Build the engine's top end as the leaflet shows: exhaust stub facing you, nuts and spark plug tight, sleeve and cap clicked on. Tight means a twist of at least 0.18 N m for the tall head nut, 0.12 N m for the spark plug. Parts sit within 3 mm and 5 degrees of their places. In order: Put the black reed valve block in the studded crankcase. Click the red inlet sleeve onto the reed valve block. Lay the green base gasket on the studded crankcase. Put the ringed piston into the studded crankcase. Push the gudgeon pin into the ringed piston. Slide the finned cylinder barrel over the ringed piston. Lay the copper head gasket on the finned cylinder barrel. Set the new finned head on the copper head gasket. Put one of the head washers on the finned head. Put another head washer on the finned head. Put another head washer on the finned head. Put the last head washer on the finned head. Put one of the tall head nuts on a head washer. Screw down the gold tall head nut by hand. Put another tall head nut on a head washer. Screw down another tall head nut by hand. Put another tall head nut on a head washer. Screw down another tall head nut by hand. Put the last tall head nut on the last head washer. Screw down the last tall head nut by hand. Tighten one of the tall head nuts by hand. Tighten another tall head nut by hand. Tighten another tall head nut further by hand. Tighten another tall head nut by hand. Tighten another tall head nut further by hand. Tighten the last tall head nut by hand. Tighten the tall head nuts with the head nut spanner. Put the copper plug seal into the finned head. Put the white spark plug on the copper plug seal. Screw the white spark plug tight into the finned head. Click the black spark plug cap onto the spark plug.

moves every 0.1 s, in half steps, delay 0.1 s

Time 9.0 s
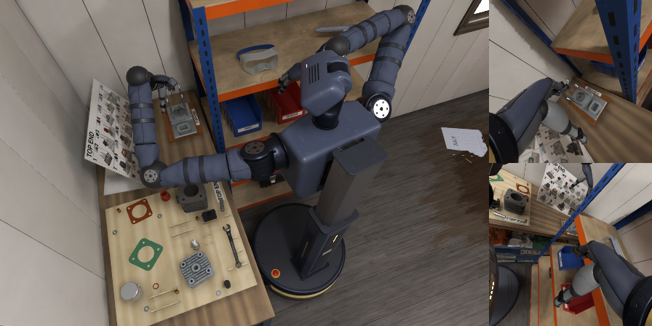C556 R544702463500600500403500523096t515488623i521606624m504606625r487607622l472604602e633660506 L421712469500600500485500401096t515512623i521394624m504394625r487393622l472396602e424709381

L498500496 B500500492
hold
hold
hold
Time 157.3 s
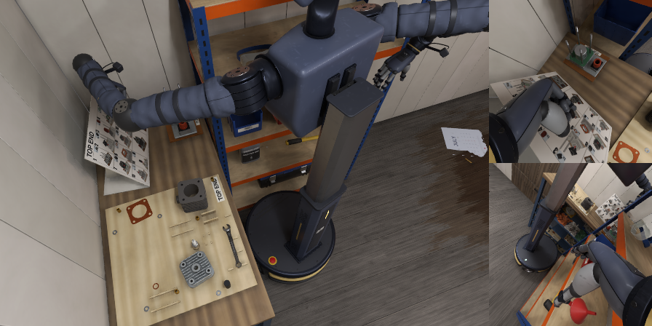C556 R645723494500600500412500452096t515488623i521606624m504606625r487607622l472604602e668623452 L380716459515587452489453412000t521456581i517452624m506456574r490460566l478461559e418660401

hold
hold
R498500500
hold
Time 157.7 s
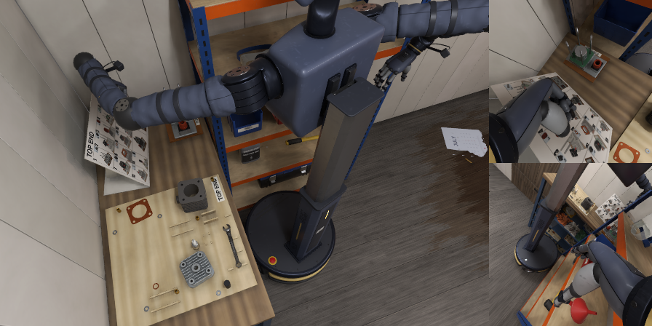C556 R646723494500600500412500452096t515488623i521606624m504606625r487607622l472604602e668623451 L381715460515587452489453412000t521456581i517452624m506456574r490460566l478461559e418660402

hold
hold
hold
hold
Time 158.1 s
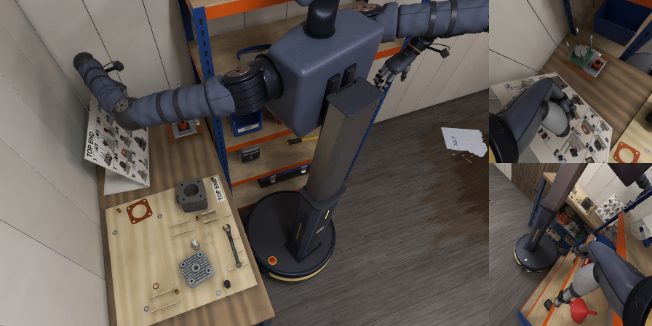C556 R645723494500600500412500452096t515488623i521606624m504606625r487607622l472604602e668623451 L381715460515587452489453412000t521456581i517452624m506456574r490460566l478461559e418660402

hold
Lt500500502i500497501m500500501
Lt499502517i499482504m500499512r500501505l500500501
Lt496519538i500462504m498486535r500499525l501503514
Lt495542540i502456501m498463546r498472550l499490539
Lt495551523i505461496m498443535r497444548l495456546
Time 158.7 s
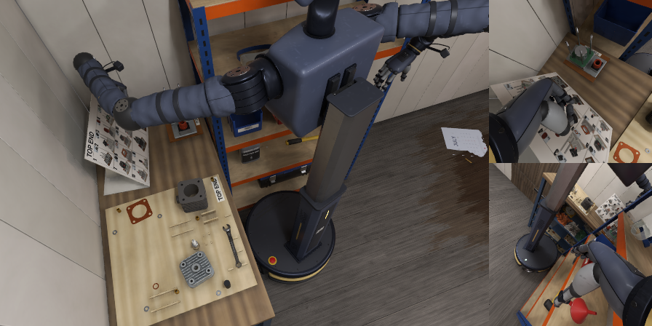C556 R645723494500600500412500452096t515488623i521606624m504606625r487607622l472604602e668623451 L381715460515587452489453412013t519465611i517425629m505450601r490461585l479464569e418660402

Lt498537504i504477495m500453514r498444526l494434525
Lt499518497m500473501r500461504l496451504
Lr500482498l499476493
Ll500492496
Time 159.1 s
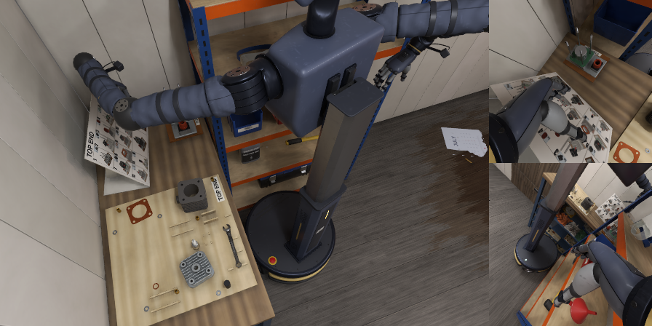C556 R645723494500600500412500452096t515488623i521606624m504606625r487607622l472604602e668623451 L381715460515587452489453412096t515511623i521398625m504395625r487398623l472402605e418660402

Lr500497499
Le502508502
Le505520505
Le508528506
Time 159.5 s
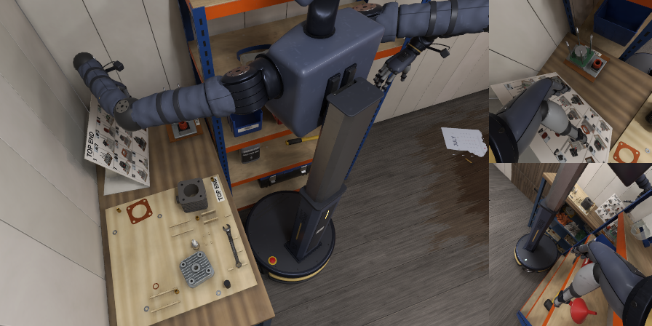C556 R645723494500600500412500452096t515488623i521606624m504606625r487607622l472604602e668623451 L381715460515587452489453412096t515512623i521398625m504393625r487393622l472396602e418660402

Le508530508
Le510532510
Le511532514
Le512532516
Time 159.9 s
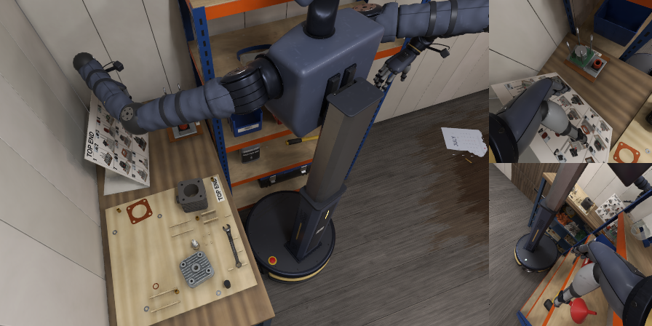C556 R645723494500600500412500452096t515488623i521606624m504606625r487607622l472604602e668623451 L380715460515587452489453412096t515512623i521398625m504393625r487393622l472396602e420667403

Le512530518
Le513530520
Le513528522
Le513522520
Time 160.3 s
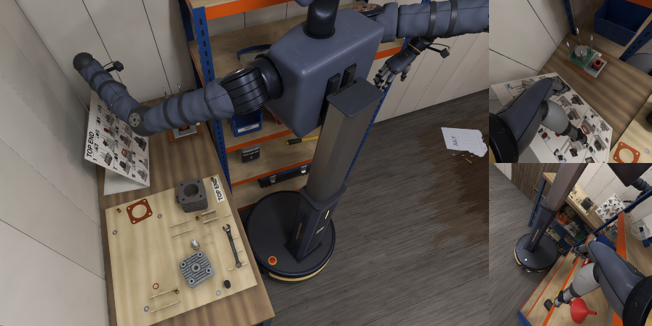C556 R645723494500600500412500452096t515488623i521606624m504606625r487607622l472604602e668623451 L380715460515587452489454412096t515512623i521398625m504393625r487393622l472396602e422673407

hold
hold
hold
hold
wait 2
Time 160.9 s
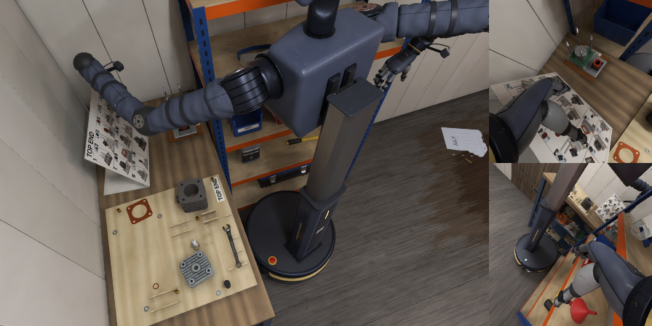C556 R645723494500600500412500452096t515488623i521606624m504606625r487607622l472604602e668623451 L381715460515587452489453412096t515512623i521398625m504393625r487393622l472396602e424676409

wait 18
L509502494500512500500t500487501i500506500m500509500r500508500l500506503
L521506485502522500500t500484501i500510500m500513500r500512500l500509505
L539516471502530502500t500486501i500511500m500513501r500512500
L552526458504534501500t500488500i500510499m500512500r500512500l500506503e510524426
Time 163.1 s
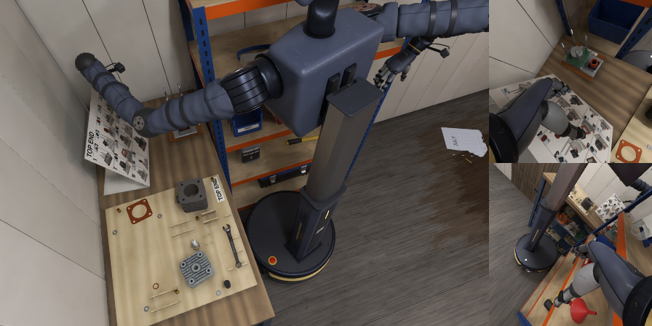C556 R645723494500600500412500452096t515488623i521606624m504606625r487607622l472604602e668623451 L382716459512587452484454413089t515505624i521402626m504399625r487398622l472400604e424677407

L562536449506534501500t500487500i500511500m500512500r500512500l500508503e511514405
L569540443508534500500t500488500i500511500m500512500r500512500l501510502
L574542438510534500500t500496500i500505500m500510500r500511500l501512501
L576540436512534497500t500498500i500505500m500505500r500505500l500504500
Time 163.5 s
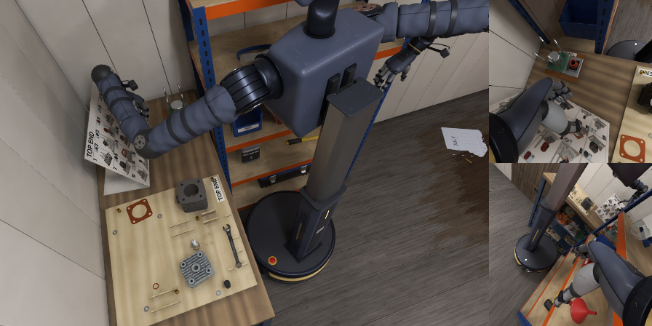C556 R645723494500600500412500452096t515488623i521606624m504606625r487607622l472604602e668623451 L395723448497589454461457419053t515486624i521418626m504417625r487416622l472412609e427681388

L578538435512534497500t500496500m500501500r500503500l500505500
L577536433512534497500t502477495i500513498m500505498
L577532431512534497500t500496500i500503500m500502500e538478407
L574530430513534495500t500506500i500498500e546482414
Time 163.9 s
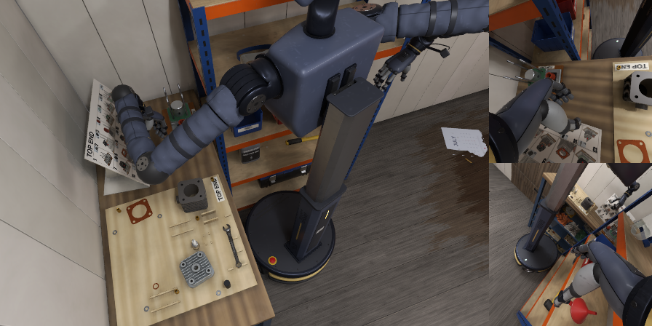C556 R645723494500600500412500452096t515488623i521606624m504606625r487607622l472604602e668623451 L412732435486593465440464428037t515477624i521426625m504423625r487422622l473421610e434679366

L574528428513532495500t499512502e551482419
L574526428511532495500m500499500e559488425
L574526428511534493500
L573526426509534494500
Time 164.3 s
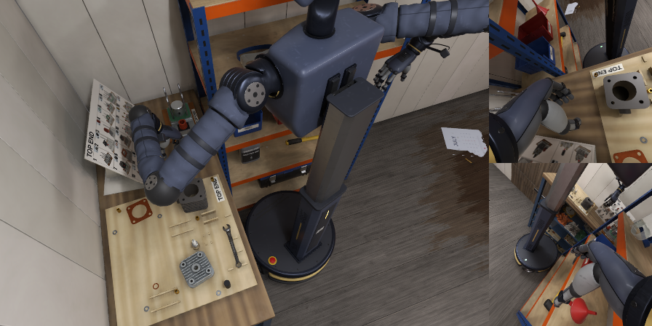C556 R645723494500600500412500452096t515488623i521606624m504606625r487607622l472604602e668623451 L428738421481596479423472443043t515482624i521424625m504424625r487423622l473421610e446675348

L572528426509534494500
L567530432506534492500
L558532440505530493500
L548534450503526495500e552502474
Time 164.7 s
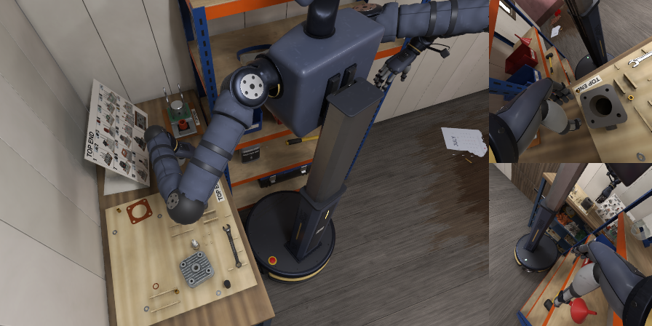C556 R645723494500600500412500452096t515488623i521606624m504606625r487607622l472604602e668623451 L444744406481598491410479463044t515483625i521424625m504423625r487423622l473421610e462674336

L537536463502522498500e540508485
L525532476502518498500
L511520487500510498500
hold
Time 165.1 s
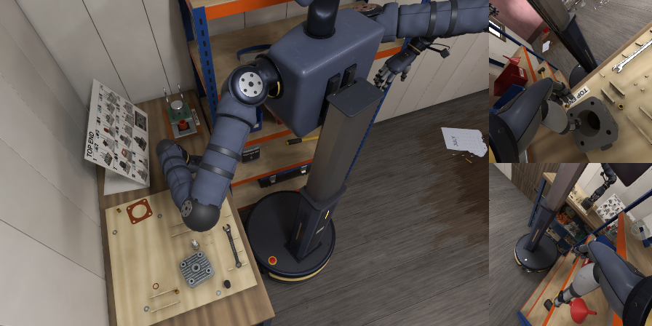C556 R645723494500600500412500452096t515488623i521606624m504606625r487607622l472604602e668623451 L452751397482598497404482478044t515483625i521424625m504423625r487423622l473421610e470675332

L498500500500500500500
hold
hold
hold
hold
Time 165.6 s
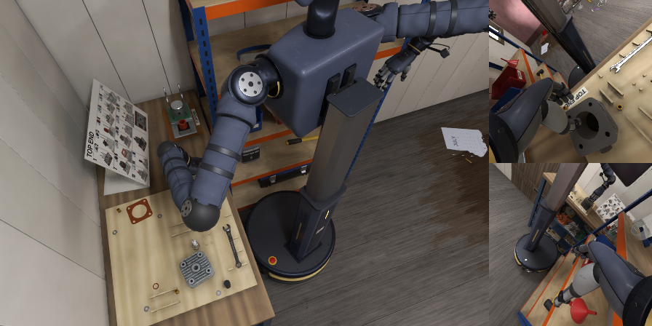C556 R645723494500600500412500452096t515488623i521606624m504606625r487607622l472604602e668623451 L452752397483598497404482480044t515483625i521424625m504423625r487423622l473421610e470675332

hold
L500522500
L500544498
L502554498
L502554498
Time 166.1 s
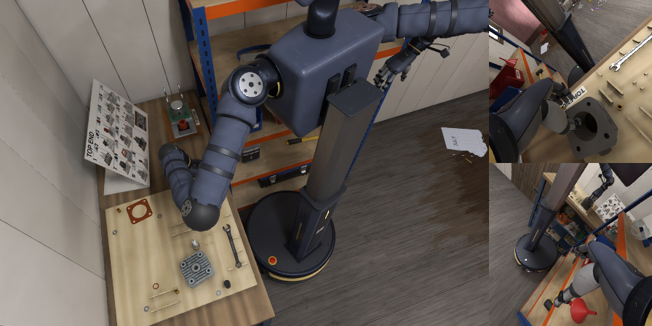C556 R645723494500600500412500452096t515488623i521606624m504606625r487607622l472604602e668623451 L452757397483598496404482480044t515483625i521424625m504423625r487423622l473421610e470676333

L500546498
L500534498500500500500
L500516500
L500504500
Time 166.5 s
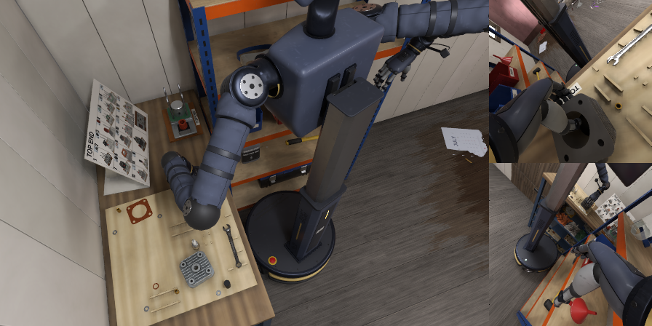C556 R645723494500600500412500452096t515488623i521606624m504606625r487607622l472604602e668623451 L452767396483598496404483480044t515483625i521424625m504423625r487423622l473421610e470681336

hold
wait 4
Lt500494500i500504500m500505500r500505500l500503500
hold
Lt500495500i500504500m500505500r500505500l500503500
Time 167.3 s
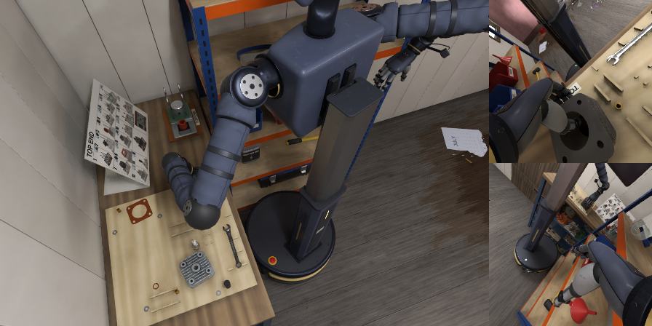C556 R645723494500600500412500452096t515488623i521606624m504606625r487607622l472604602e668623451 L452767396483598496404483480039t515480625i521426625m504426625r487425622l473423610e470681336

Lt500495500i500504500m500505500r500505500l500503500
Lt500496500i500504500m500505500r500505500l500503500
Lt500496500i500504500m500505500r500505500l500504500
Lt500495500i500504500m500505500r500505500l500504500
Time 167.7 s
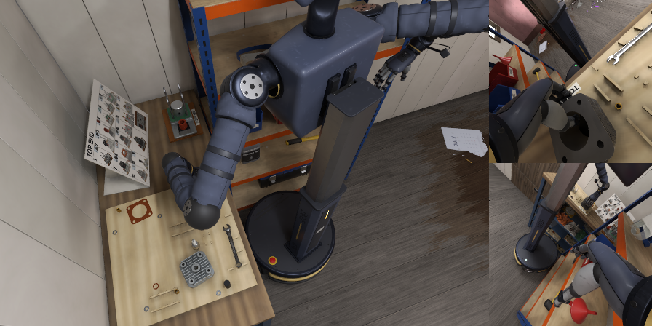C556 R645723494500600500412500452096t515488623i521606624m504606625r487607622l472604602e668623451 L452767396483598496404483480028t515475625i521431625m504432625r487431622l473426610e470681336

Lt500495500i500504500m500505500r500505500l500504500
Lt500495500i500504500m500505500r500505500l500505500
Lt500495500i500504500m500500499r500505500l500505500
Lt500500499i500504500m500499499r500501500l500505500
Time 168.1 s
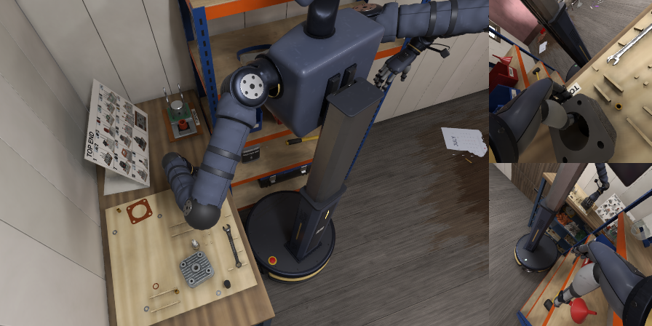C556 R645723494500600500412500452096t515488623i521606624m504606625r487607622l472604602e668623451 L453767396483598496404483480019t515470625i521436625m504436626r487437622l473433610e470681336

Lt501487495i500505498m500505498r500503499l500506500
Lt504463483i499517493m501512496r501507498
Lt508447466i499528486m501517493r501509497
Lt510445460i499531484m501519492r501510496
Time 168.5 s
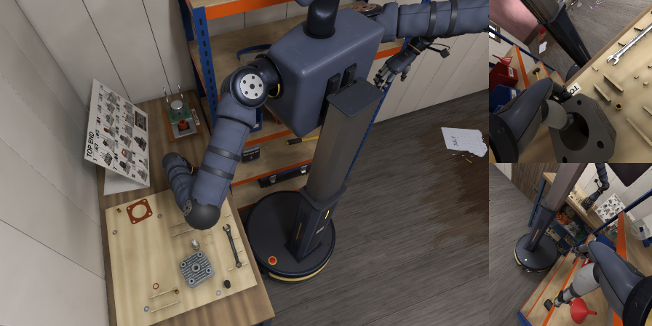C556 R645723494500600500412500452096t515488623i521606624m504606625r487607622l472604602e668623451 L453767396483598496404483480016t515468624i521437625m504437625r487437622l472439610e470681336

Lr501511496
hold
Lm500519491
hold
hold
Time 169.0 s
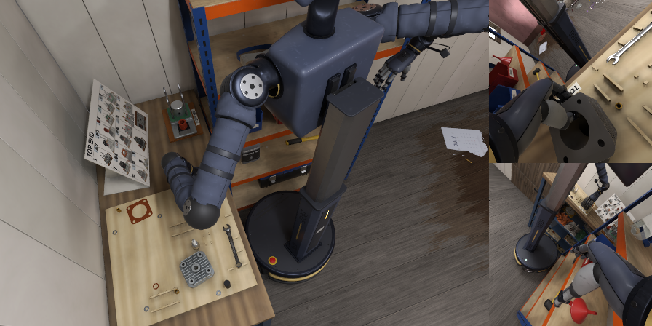C556 R645723494500600500412500452096t515488623i521606624m504606625r487607622l472604602e668623451 L452767396483599497403483480014t516467624i521437625m504437625r487438622l472439610e469681336

hold
L502496500
L502492500
L500486500
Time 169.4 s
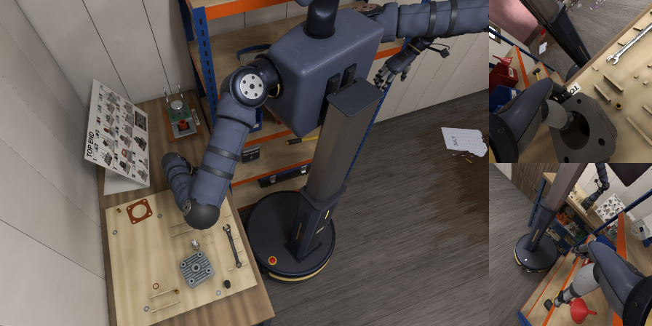C556 R645723494500600500412500452096t515488623i521606624m504606625r487607622l472604602e668623451 L452767396484599496403483480014t516467624i521437625m502438625r487439622l472439610e469681336

L500476500
L500460502500492502500
L499448506498484502500t505447460i499533483
L498438511498474502500
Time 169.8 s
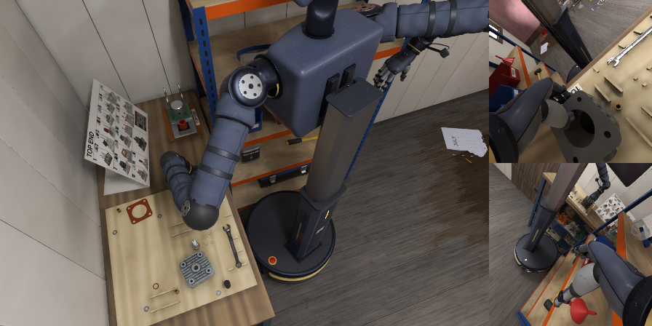C556 R645723494500600500412500452096t515488623i521606624m504606625r487607622l472604602e668623451 L452764396484599496404484478014t520466624i521436625m502439625r488443621l472439610e470679335

L497442515498468502500r501504499
L494452518498464502500e527506494
L490460521499464504500t502447461e525514501
L489460525497464505500e515510501
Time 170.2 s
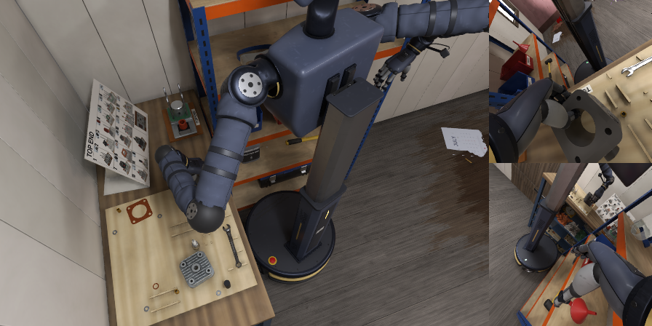C556 R645723494500600500412500452096t515488623i521606624m504606625r487607622l472604602e668623451 L451753399486599493411485457014t520466624i520436625m502439625r488444621l472439610e474678333

L488460529497464503500e505510505
L485462534498464502500e501510506
L483464535498464502500
L484464537497464503500t501447461m503517491
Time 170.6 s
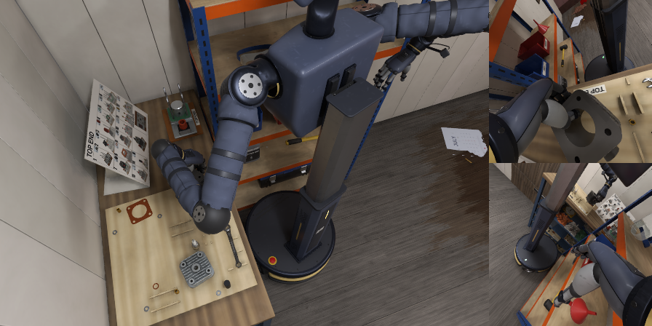C556 R645723494500600500412500452096t515488623i521606624m504606625r487607622l472604602e668623451 L448746405489599489426485434014t520466624i520436625m502439625r488443621l472439610e477681333

L482462539497464503500
L481464541497464503500
L479464544497464503500
L478464548497464503500
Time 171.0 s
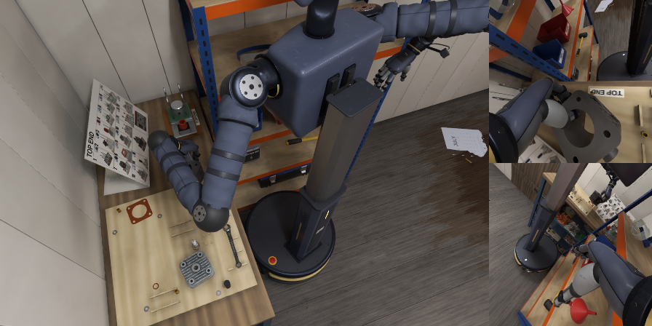C556 R645723494500600500412500452096t515488623i521606624m504606625r487607622l472604602e668623451 L443740413492599486447484417014t520467624i521436625m505438625r488443621l472439610e475684336

L478464550497464503500
L477462550497464503500t500447461
L475462553496464501500
L476462557498464500500
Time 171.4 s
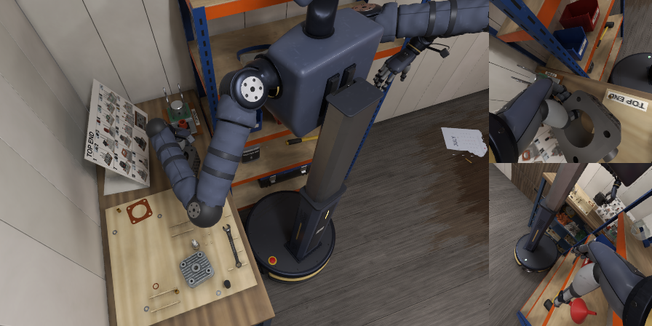C556 R645723494500600500412500452096t515488623i521606624m504606625r487607622l472604602e668623451 L438734423495599484472483406014t519467624i521436625m505438625r488443621l472439610e470688341

L474462559498464500500e458520540
L473460561496464501500
L471460564496464501500
L470460568498464500500
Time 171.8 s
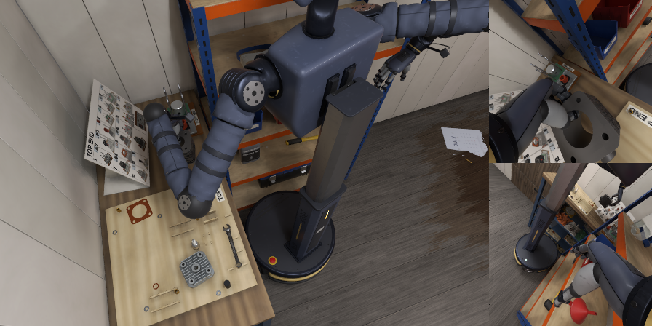C556 R645723494500600500412500452096t515488623i521606624m504606625r487607622l472604602e668623451 L433728434500599484495484401014t518467624i521436625m505438625r488441621l472439610e461692350

L471458570498464500500
L470456575496462501500t501447462m500519490r500507497e444514578
L471456578498462500500e448514588
L472456584498464500500e450510595
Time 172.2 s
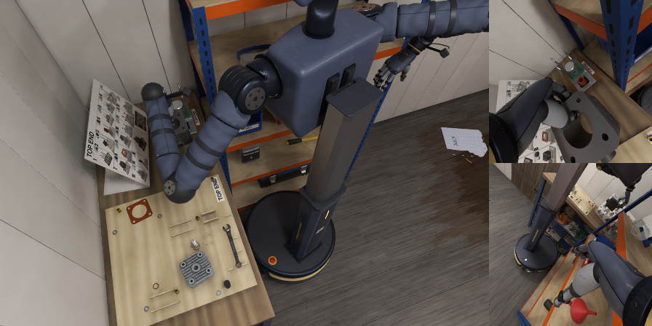C556 R645723494500600500412500452096t515488623i521606624m504606625r487607622l472604602e668623451 L425721451504599484525483405015t518467624i521436625m506438625r488441622l472439610e449695364

L470456587498464500500e455508602
L472458584498464498500e465508608
L477464579498464498500
L481470572498464498500
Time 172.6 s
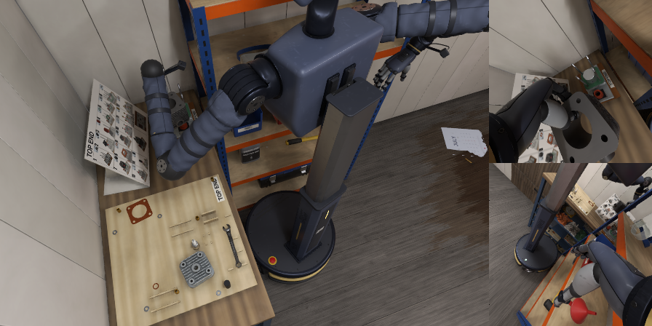C556 R645723494500600500412500452096t515488623i521606624m504606625r487607622l472604602e668623451 L418714469509599486550483415015t517467624i521436625m506437625r487441621l472439610e440697385

L484476565498464500500
L486480556500464500500
L490486547500464498500
L490492539500464498500
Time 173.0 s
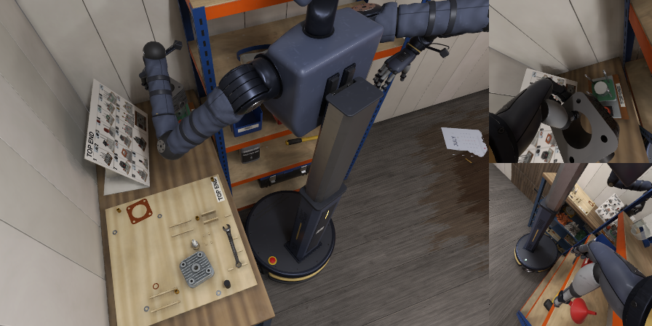C556 R645723494500600500412500452096t515488623i521606624m504606625r487607622l472604602e668623451 L413710483512599488572483432015t517467624i521436625m507437625r487441621l472439610e438698403

L491496535498466498500
L493498530498466498500
L492498528500464498500
L494498526500464498500
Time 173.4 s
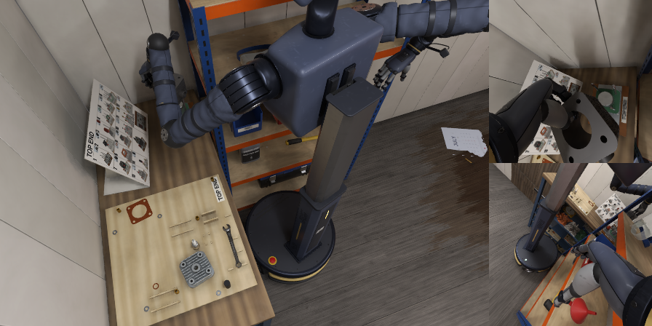C556 R645723494500600500412500452096t515488623i521606624m504606625r487607622l472604602e668623451 L411712492515599492587483454015t517467624i521436625m507437625r487441622l472439610e440698415

L495500524500464498500
L495502522500464498500
L494502520500464498500
L494500518500464498500
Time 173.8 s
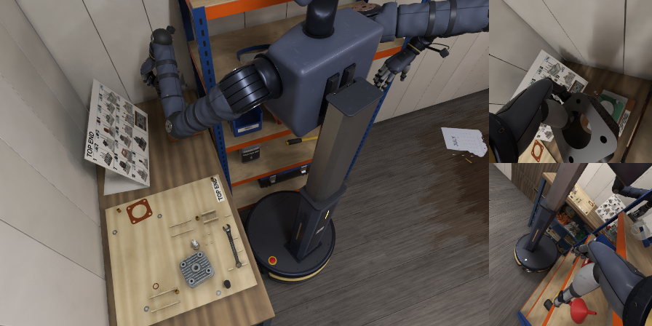C556 R645723494500600500412500452096t515488623i521606624m504606625r487607622l472604602e668623451 L409714497516599496597484479015t516467624i521437625m507437625r487440622l472439610e442698423

L494502518501464496500
L495502515501464496500i499532484m498521489r502509497
L497502513500466498500
L498500509500468498500
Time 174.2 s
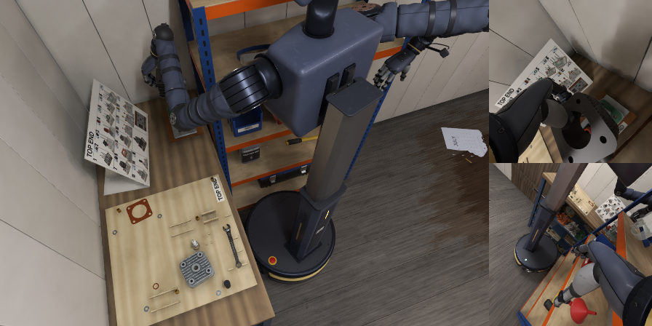C556 R645723494500600500412500452096t515488623i521606624m504606625r487607622l472604602e668623451 L407716502517599501598483507015t516467624i520436625m504438625r487440622l472439610e445697432

L499498506502472498500
L499498504502478498500
L500496502502484498500
L502492498502490498500
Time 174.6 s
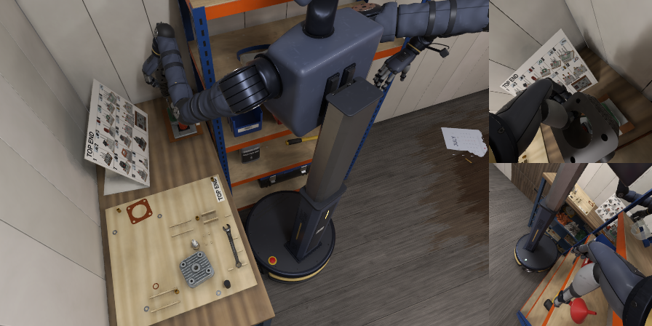C556 R645723494500600500412500452096t515488623i521606624m504606625r487607622l472604602e668623451 L406719504516599504595484525014t516467624i520436625m500439624r488441622l472439610e448696437

L502490498
L502490498503500495500
hold
hold
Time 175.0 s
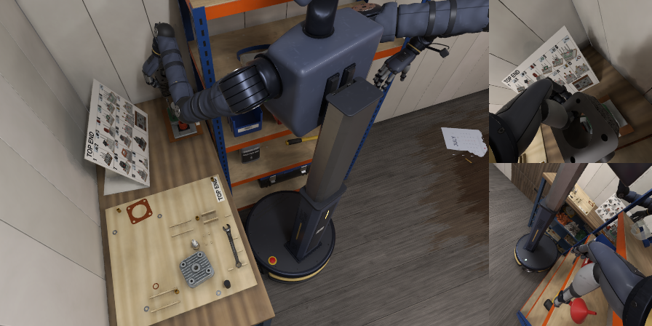C556 R645723494500600500412500452096t515488623i521606624m504606625r487607622l472604602e668623451 L406719504515599505594484531014t516467624i520436625m500439624r488441622l472439610e448696438

hold
L504488499503500495500
hold
L502490498
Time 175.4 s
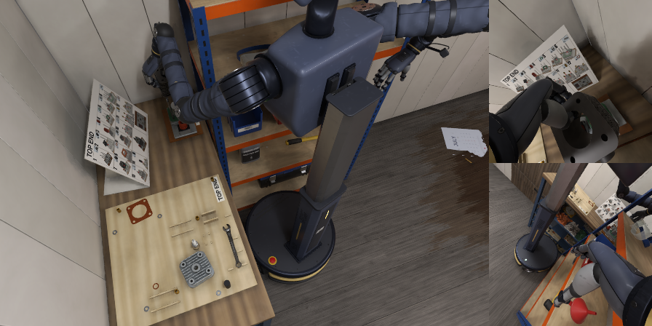C556 R645723494500600500412500452096t515488623i521606624m504606625r487607622l472604602e668623451 L406719504517598506593482531014t516467624i520436625m500439624r488441622l472439610e448696438

L502490498
Lt502447462i499533483m505520489r501508497
hold
hold
Li498531484m498519490
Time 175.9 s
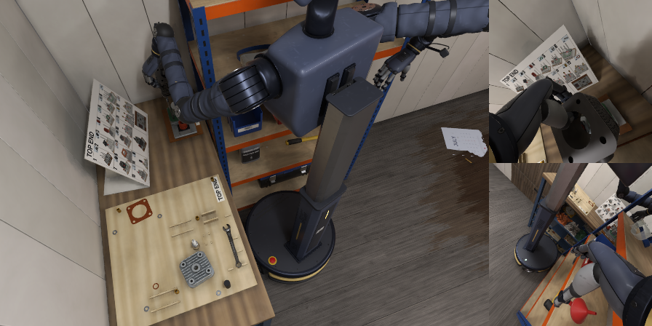C556 R645723494500600500412500452096t515488623i521606624m504606625r487607622l472604602e668623451 L406719504517598506593482531015t516467624i521437625m507438625r488440622l472439610e448696438

hold
L503488495
L503486495
L503488497
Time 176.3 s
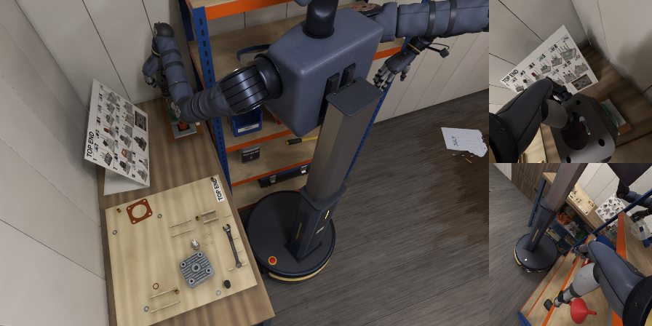C556 R645723494500600500412500452096t515488623i521606624m504606625r487607622l472604602e668623451 L406719504517598506593482531015t514467624i521437625m504438624r488439622l472439610e448696438

hold
hold
L500492498496506491500
L495496497493512485500t505447462m501520490r501510496
L495494497495508489500
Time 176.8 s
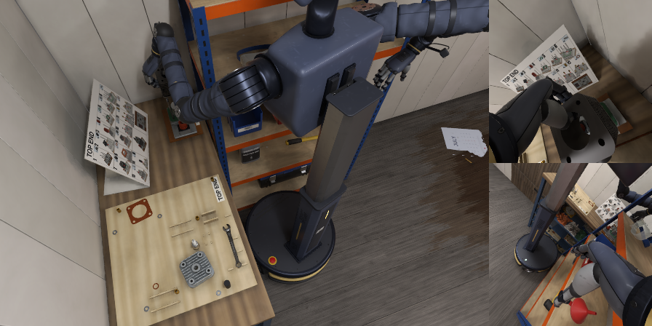C556 R645723494500600500412500452096t515488623i521606624m504606625r487607622l472604602e668623451 L407719504517598505593482531015t514467624i521437625m504438624r488440622l472439610e448696438

hold
Lm498519490
hold
hold
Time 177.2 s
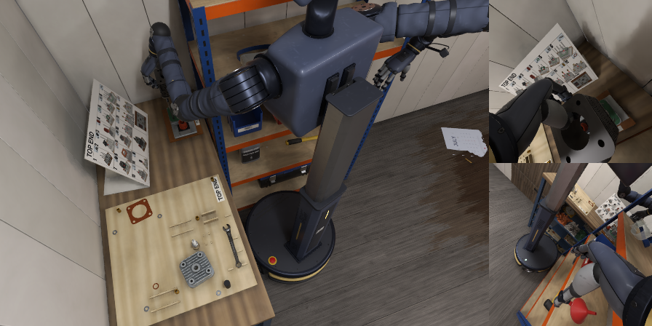C556 R645723494500600500412500452096t515488623i521606624m504606625r487607622l472604602e668623451 L406720504522598501594478527015t514467624i521437625m507437625r488439622l472439610e447694439

hold
hold
Lt506447462
hold
hold
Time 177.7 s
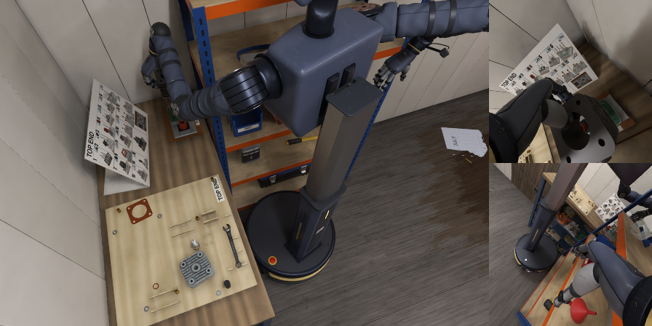C556 R645723494500600500412500452096t515488623i521606624m504606625r487607622l472604602e668623451 L406720504522598501594479527015t515467624i521437625m506438624r487440622l472439610e447694439

L502492498
L502496498500502498500
L502500498
L502502498
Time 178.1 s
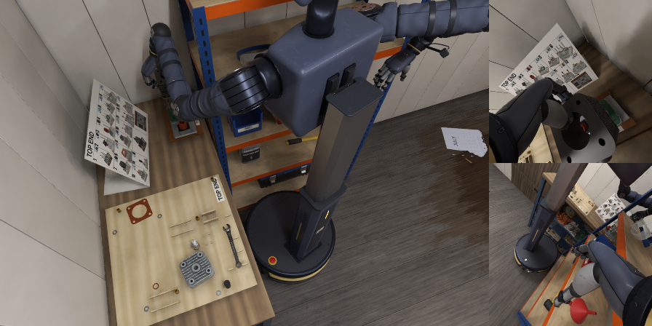C556 R645723494500600500412500452096t515488623i521606624m504606625r487607622l472604602e668623451 L406720504522598500594479526015t515467624i521437625m506438624r488440622l472439610e447695439

L502502498
L503500497
L503500497
hold
